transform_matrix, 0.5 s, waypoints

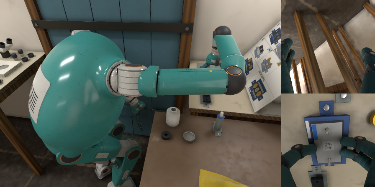R 568 -219 780, 1 1 -100, 72 -69 0, 38, tips 0 -28 129, 12 27 131, -12 27 131. L 310 -29 458, 32 -62 -72, 92 2 40, 126, tips 0 75 145, 12 -74 147, -12 -74 147. Base. Camera -152 -727 1353, 39 67 -63, 84 -53 -5
right matrix: 0.693 0.721 0.007 0.568 0.721 -0.693 0.011 -0.219 0.013 -0.003 -1.000 0.780; gripper: 0.038; thumb: 0.000 -0.028 0.129; index: 0.012 0.027 0.131; middle: -0.012 0.027 0.131
left matrix: 0.233 0.918 0.321 0.310 0.787 0.016 -0.616 -0.029 -0.571 0.396 -0.719 0.458; gripper: 0.126; thumb: 0.000 0.075 0.145; index: 0.012 -0.074 0.147; middle: -0.012 -0.074 0.147
base: 0.000 0.000 0.000

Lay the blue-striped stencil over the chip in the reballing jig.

right matrix: 0.699 0.715 0.006 0.568 0.715 -0.699 0.012 -0.219 0.013 -0.004 -1.000 0.779; gripper: 0.049; thumb: 0.000 -0.033 0.129; index: 0.012 0.032 0.131; middle: -0.012 0.032 0.131
left matrix: 0.240 0.915 0.326 0.309 0.786 0.014 -0.618 -0.029 -0.570 0.404 -0.716 0.457
